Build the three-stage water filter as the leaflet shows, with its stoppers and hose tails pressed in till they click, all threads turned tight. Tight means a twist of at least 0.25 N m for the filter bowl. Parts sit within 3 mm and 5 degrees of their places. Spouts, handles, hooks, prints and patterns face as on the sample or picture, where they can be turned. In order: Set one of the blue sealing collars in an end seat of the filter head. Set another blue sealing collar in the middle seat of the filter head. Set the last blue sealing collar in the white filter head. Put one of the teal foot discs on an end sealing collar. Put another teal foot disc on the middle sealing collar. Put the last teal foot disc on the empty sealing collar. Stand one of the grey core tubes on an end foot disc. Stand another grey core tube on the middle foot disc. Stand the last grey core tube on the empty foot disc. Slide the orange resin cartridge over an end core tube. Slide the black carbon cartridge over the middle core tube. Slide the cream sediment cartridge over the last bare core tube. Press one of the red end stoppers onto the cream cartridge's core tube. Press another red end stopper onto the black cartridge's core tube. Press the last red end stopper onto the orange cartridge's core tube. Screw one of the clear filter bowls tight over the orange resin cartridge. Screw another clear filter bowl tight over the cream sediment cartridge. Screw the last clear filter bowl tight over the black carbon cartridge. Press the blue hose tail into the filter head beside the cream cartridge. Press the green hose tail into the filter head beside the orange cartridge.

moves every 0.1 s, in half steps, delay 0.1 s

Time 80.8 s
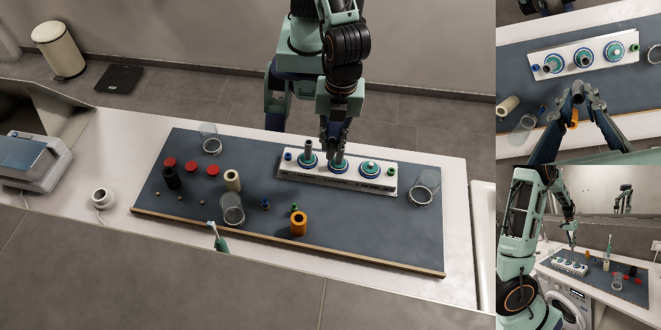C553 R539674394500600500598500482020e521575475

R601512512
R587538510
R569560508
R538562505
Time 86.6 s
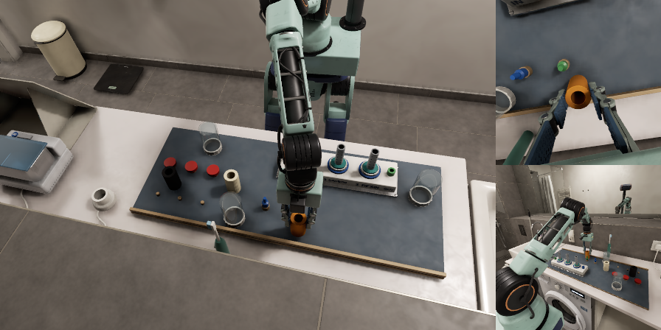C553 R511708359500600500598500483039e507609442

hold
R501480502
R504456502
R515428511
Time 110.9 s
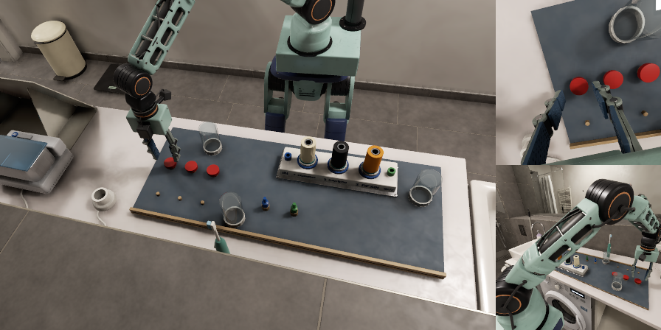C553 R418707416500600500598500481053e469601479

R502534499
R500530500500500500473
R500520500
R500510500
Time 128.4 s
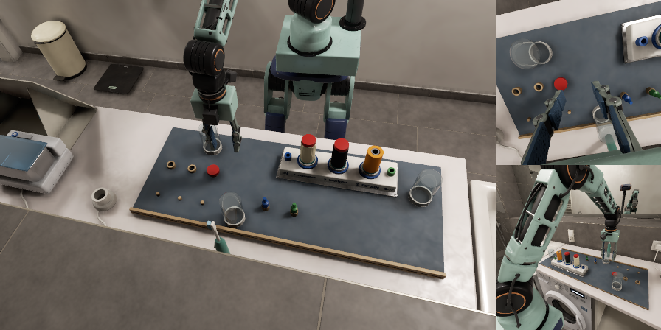C553 R463688407501600500598499481052e493581481

R452582502
R474572501
R490550500
R500524500
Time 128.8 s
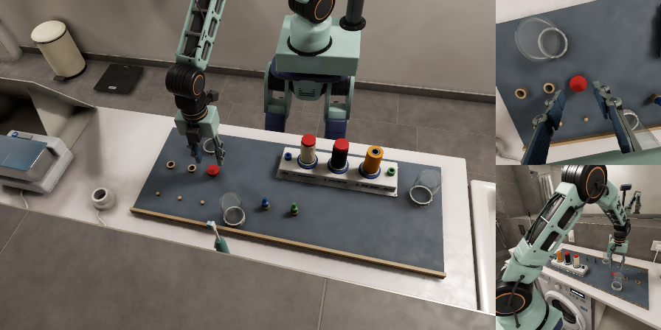C553 R451705408501600500598499481052e483590475

hold
R500500500
hold
R500502500
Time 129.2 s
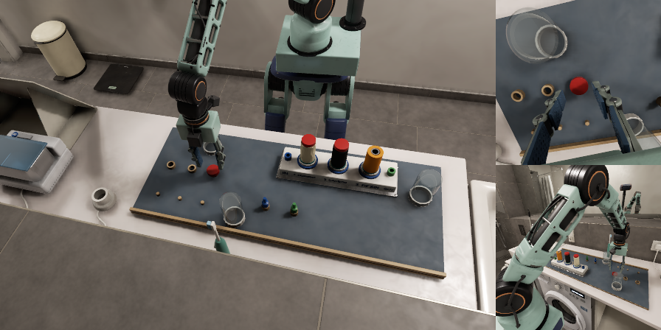C553 R451707408500600500598500481052e483590475

R502514499
R504526499
R503532500e488514494
R500530500500500500474e487514495
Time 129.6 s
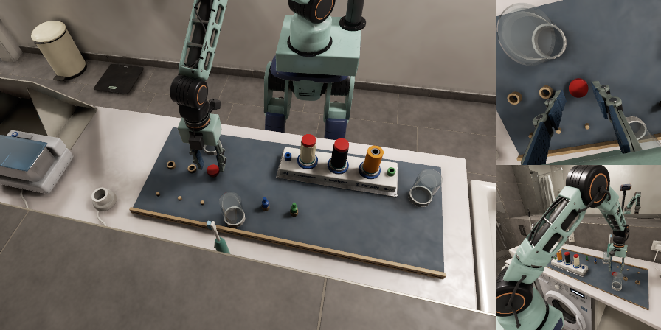C553 R452712408500600500598500481052e482592474

R500522500
R500510500
hold
hold
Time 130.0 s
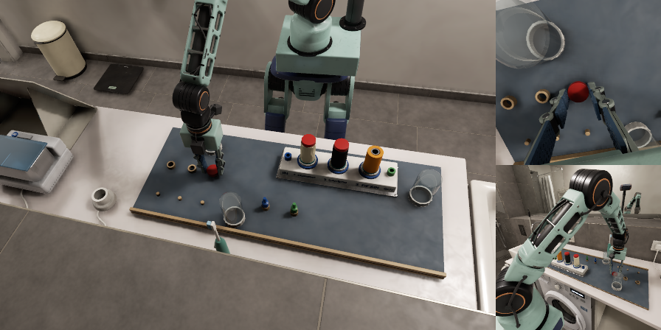C553 R452715408500600500598500481036e481593473

hold
hold
R500486500
R502468499
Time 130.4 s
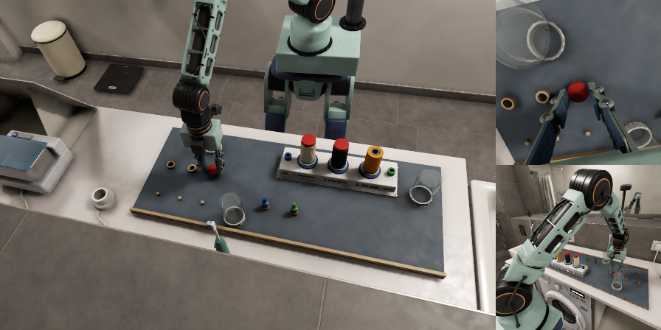C553 R452714408500600500598500481036e481593473

R504440499
R510418500
R523406498
R544406496
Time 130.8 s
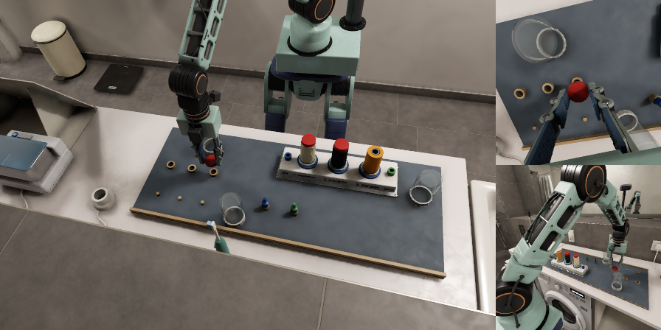C553 R454697407500600499598500481036e487586478

R569422493
R587440492
R599460492
R604474491
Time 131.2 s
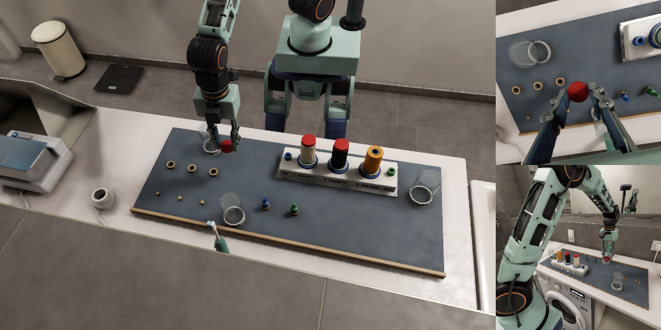C553 R472683406499600500598500481036e499578482

R605484490
R607486489e533486506
R608486490
R608484490
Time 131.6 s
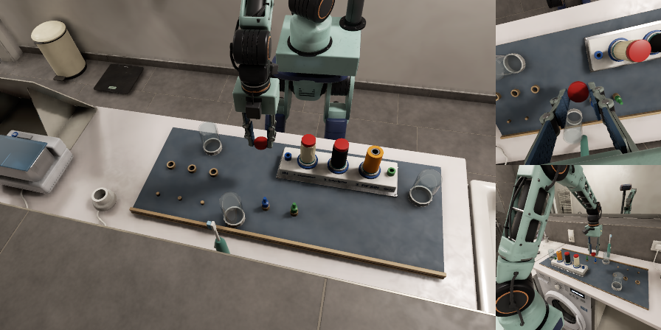C553 R493680404499600500598501481036e506575483

R610484489499498498500
R608486490
R608486490
R608484490
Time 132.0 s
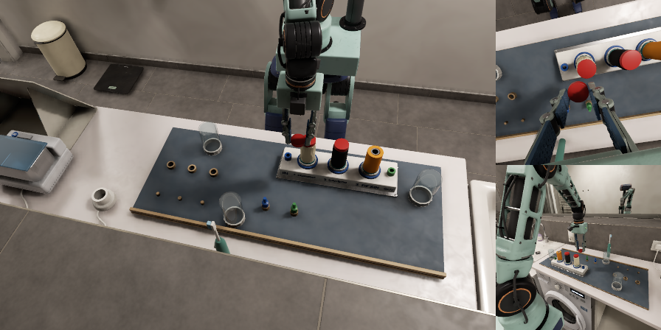C553 R516677402499600500598501482036e513572483

R610484489
R610486489
R608490490
R605494490
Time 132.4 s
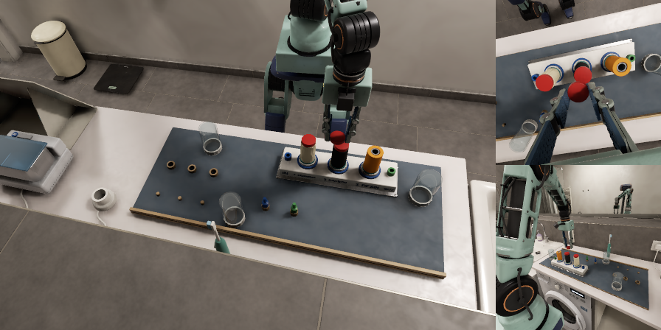C553 R543673399499600500598501482036e521573479

R602510492500498497500e516516464
R592528492
R559540493
R529542497
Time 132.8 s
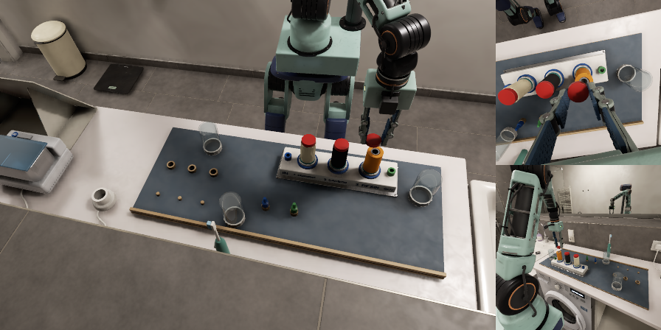C553 R561677398500600500599500483036e525576473

R507526500
R500508500
hold
hold
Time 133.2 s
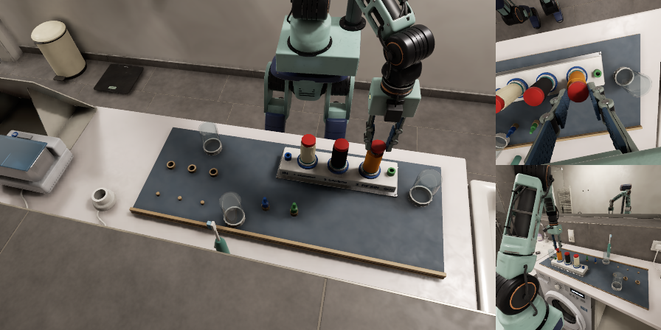C553 R563682398500600500598500483036e526577470

R496504501
R493508500
R496510501
R500512500
